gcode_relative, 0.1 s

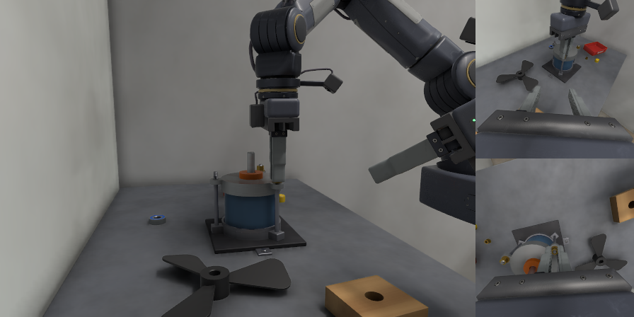R 493 -219 122, 0 0 -100, 38 93 0, 12. L 443 -35 157, 35 -77 -53, -91 -41 0, 56. Base. Camera 790 266 235, -42 -90 -15, -91 42 -1

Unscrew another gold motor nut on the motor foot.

T1 G91 G1 X-0.1 Y0.1 Z0.0 A-0.3 B-0.3 C-4.6 S26.6
